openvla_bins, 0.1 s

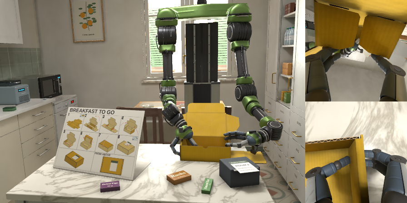R 149 267 1321, -7 94 -32, -98 0 22, 21, tips 0 -19 127, 12 19 129, -12 19 129. L 365 190 1311, -96 12 24, -20 29 -94, 75, tips 0 46 146, 12 -47 146, -12 -46 147. Base. Camera 1381, -4 -98 -18

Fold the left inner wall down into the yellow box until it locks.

128 128 128 128 128 128 8 128 128 128 128 128 128 128 128 128 128 128 128 128 128 128 154 128 128 128 128 128 128 128 128 128 128 128 128
